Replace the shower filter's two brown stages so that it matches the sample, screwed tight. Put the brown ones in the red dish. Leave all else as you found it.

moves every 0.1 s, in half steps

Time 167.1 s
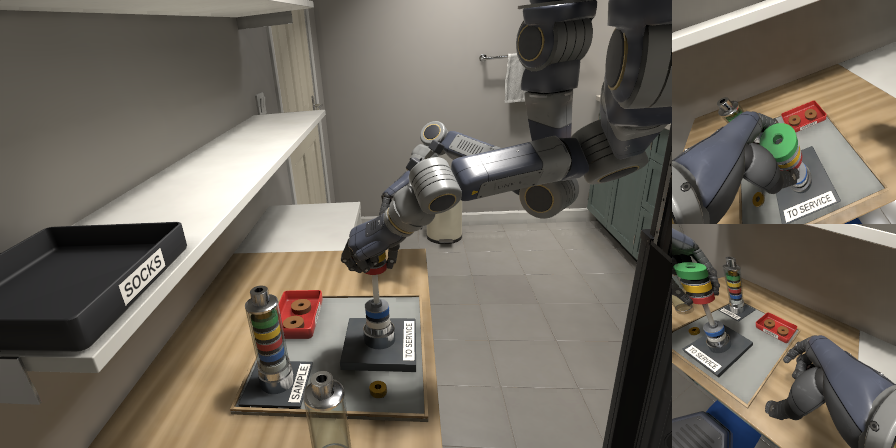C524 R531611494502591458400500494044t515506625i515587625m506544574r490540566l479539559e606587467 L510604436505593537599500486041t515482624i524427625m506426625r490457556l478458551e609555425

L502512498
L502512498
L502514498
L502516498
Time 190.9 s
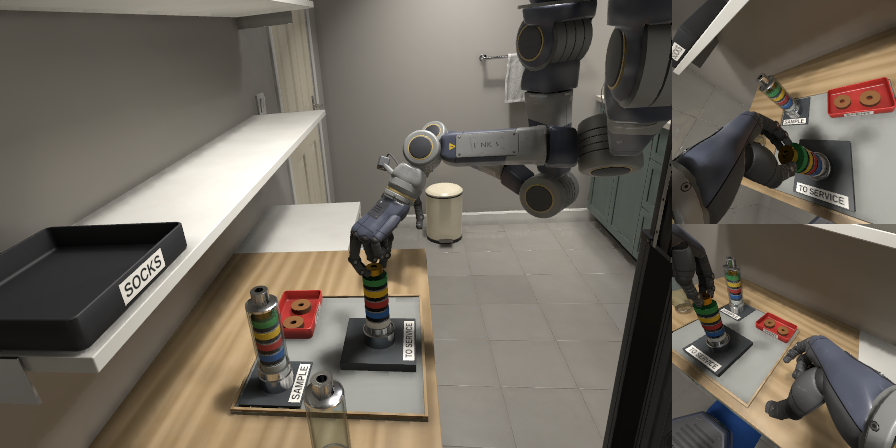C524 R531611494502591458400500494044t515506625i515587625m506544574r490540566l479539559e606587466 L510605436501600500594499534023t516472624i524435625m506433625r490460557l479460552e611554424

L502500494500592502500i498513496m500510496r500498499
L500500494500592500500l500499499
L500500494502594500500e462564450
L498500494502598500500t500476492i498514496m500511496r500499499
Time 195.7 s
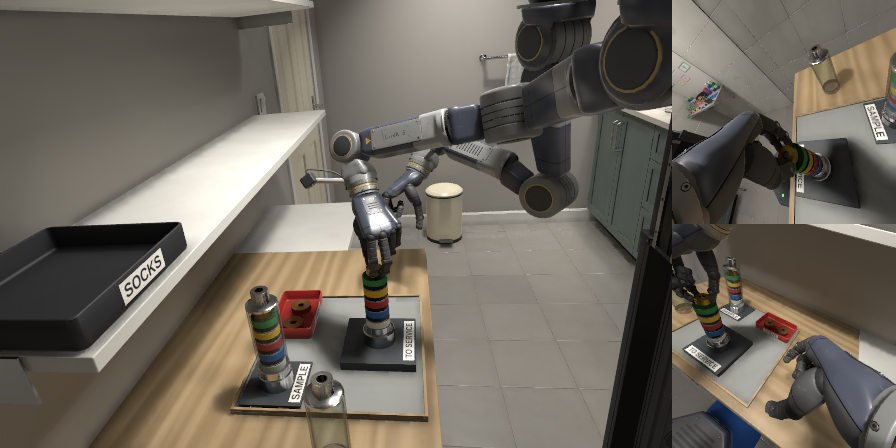C524 R531611494502591458400500494044t515506625i515587625m506544574r490540566l479539559e606587466 L510605436500600501478499598022t515472624i524436625m505434624r490460561l479461556e576539435

L504500496500610502500t504467487i497518494m501516494r500500497l500500498
L502500496500610500500t503470489i497516495m501514495l500500498e610546476
L502500496500610500500t503473490i497514495m499513495r499499497l500500498
L502502498500610502500t502476492i497513496m500511496l500499498e590542458
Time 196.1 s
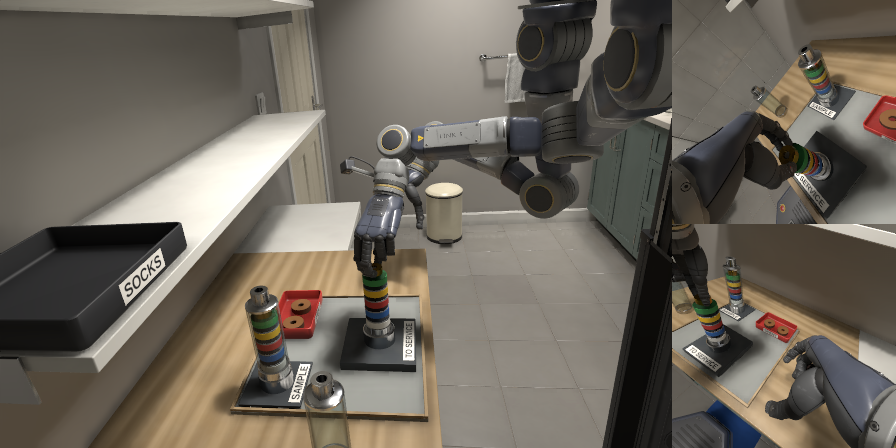C524 R531611494502591458400500494044t515506625i515587625m506544574r490540566l479539559e606588466 L510605436501600501558499581023t516473624i524435625m506434625r490459558l479460553e600549430

L504502498500606502500t502478493i498512496m500510496
L504502496500600502500t501480494i498511497m500509497r500499499l500499499e550550448
L502502496500596502500t501481494r500499499l500499499
L502502496500594500500t501480494e508550452
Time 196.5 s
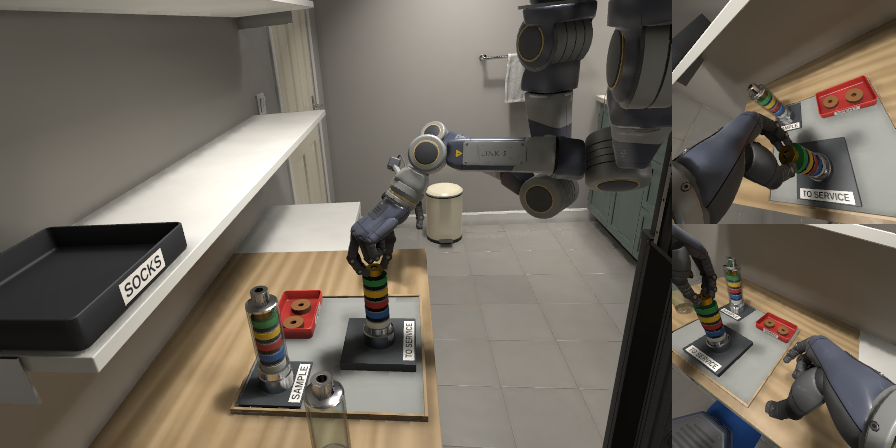C524 R531611494502591458400500494044t515506625i515587625m506544574r490540566l479539559e606588467 L510605436500600500599500517024t516473624i524435626m506434625r490458557l478459552e612559420

L502502496500592502500t501476493i498513496m500511496r500499499l500499499
L500500496502596502500t501473491i498515495m500513495
L500500496502600500500t501472490i498516495r500499499
L500500496500604500500t501473490i498515495
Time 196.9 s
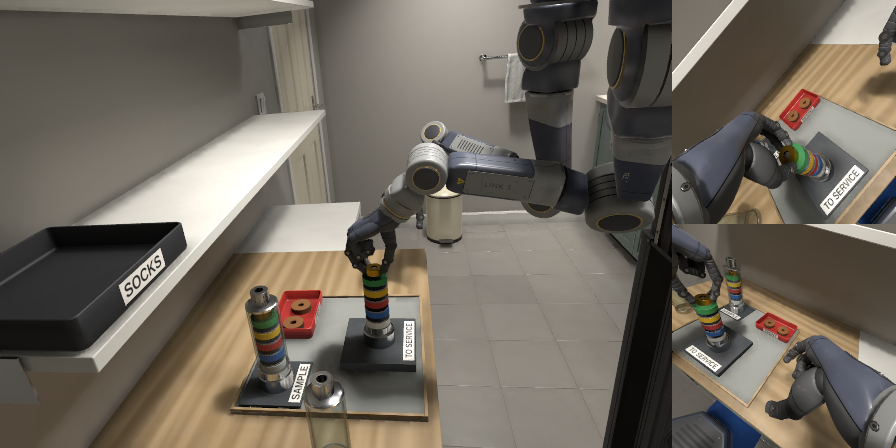C524 R531611494502591458400500494044t515506625i515587625m506544574r490540566l479539559e606587467 L510605436500600500585500447023t516473624i524435625m506434625r490457556l478458551e605572409

L500500498500608500500t501474490m500512495e410530482
L500502498502608500500t501475491i497514495
L500500496502608500500t500476492i497513496m500511496e398494512
L500500496502610500500
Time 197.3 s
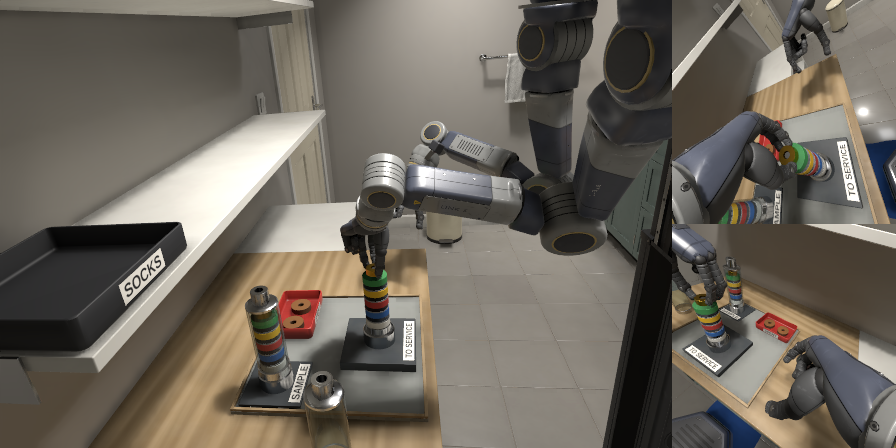C524 R531611494502591458400500494044t515506625i515587625m506544574r490540566l479539559e606587467 L510605436499600499519499402023t516473624i524435625m506435625r490457556l478458551e584575407

L500500496502602498500t500482495i498510497m500508497
L500500496502562498500t500494499i500503499m500503499
Lt500501500i500499500m500499500
L500500496500504500500t500502500i500498500m500498500
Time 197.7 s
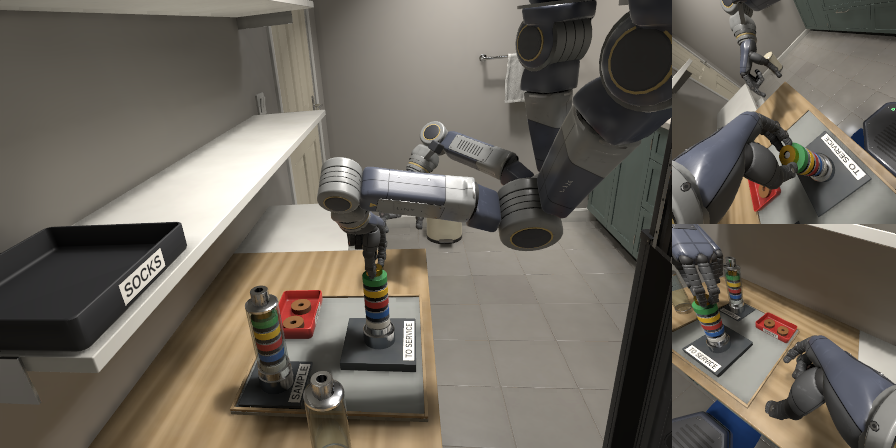C524 R531611494502591458400500494044t515506625i515587625m506544574r490540566l479539559e606587467 L510605436499600501470500404026t517474624i524434626m506434625r490457556l478458551e572572408

Lt499503500i500497500m500497500
Lt499504500i500497500m500496500
Lt499505500i500493500m500493500r500502504l500502504
L502498498500498498500i499495500m500496500r500501504l500501503
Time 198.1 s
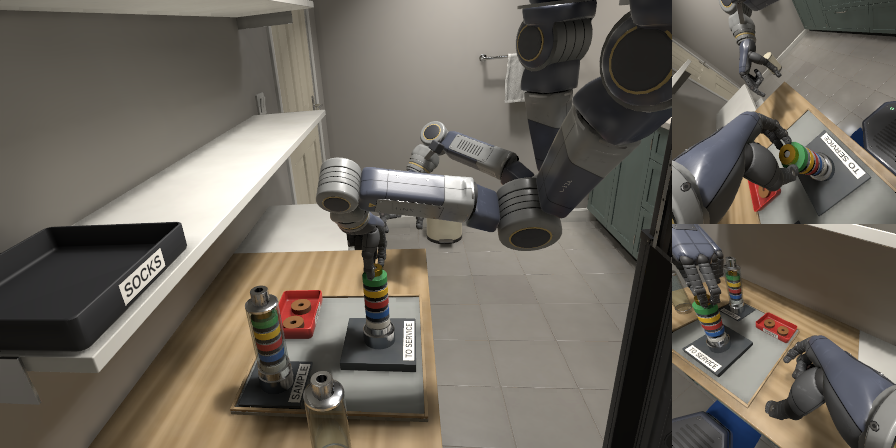C524 R531611494502591458400500494044t515506625i515587625m506544574r490540566l479539559e606587466 L510606436499600500470500405035t516478624i524429626m506429625r490458556l478459551e571572408

L504498498500466498500t499502500r500502507l501502506e528502506
L504500500500422500500
L504500498500398500500r500500504l500500503e596522488
L504498496500392500500r500500502l500500502
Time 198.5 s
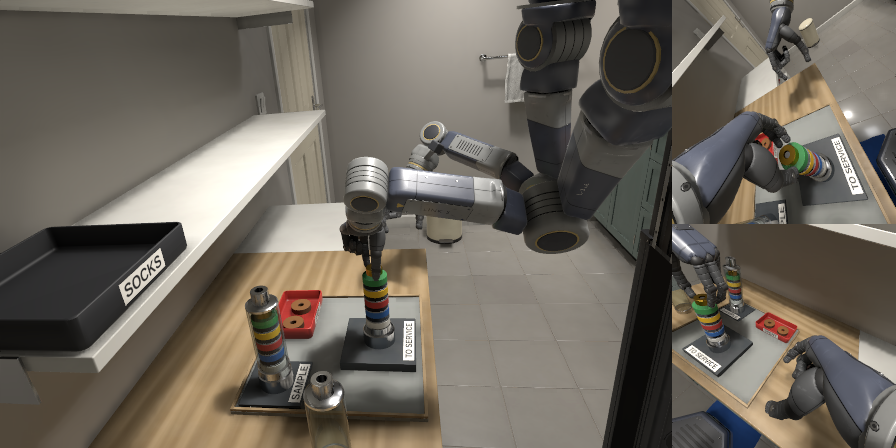C524 R531611494502591458400500494044t515506625i515587625m506544574r490540566l479539559e606587466 L510606436500600500519500402039t515480624i523426626m506427625r490459563l479460557e584575407

L502498498500390500500m501500500r500500502l500500502e598504486
L500498500500390500500e594484504
L500500500500392500500r500500502
L502500500500396500500e572446546
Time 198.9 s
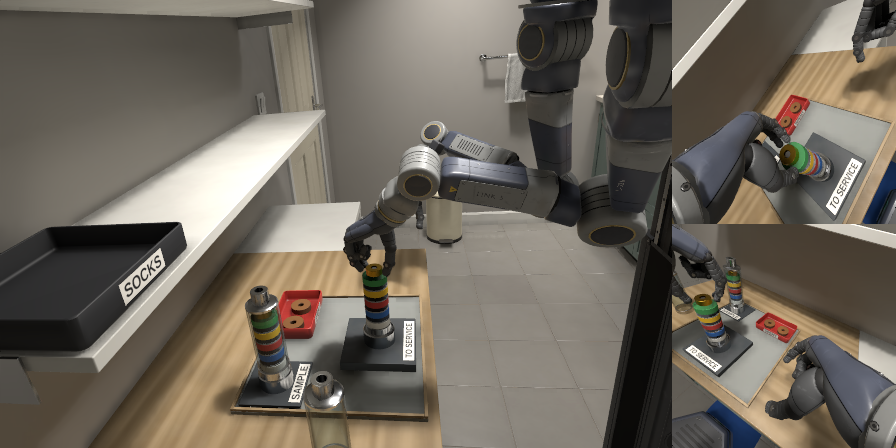C524 R531611494502591458400500494044t515506625i515587625m506544574r490540566l479539559e606587467 L510605436500600500586500449039t515480624i523426626m507427625r490459565l478460559e604573408

L504500500500400500500
L504500500498402500500
L502498502498404498500
L500498502500402498500
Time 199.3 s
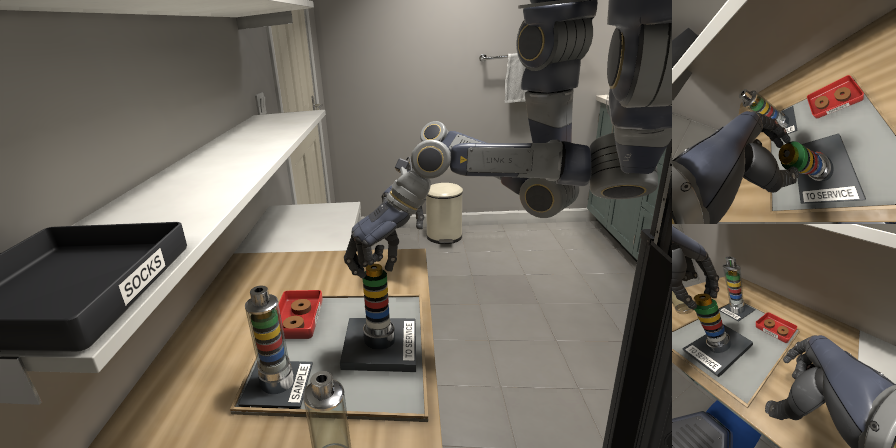C524 R531611494502591458400500494044t515506625i515587625m506544574r490540566l479539559e606587467 L510606436501600501598499521039t515480624i523426626m507427625r490459566l478460559e612558420

L498498498500400500500
L500496498498396500500
L500496498498392500500
L498496498500390500500e402452542
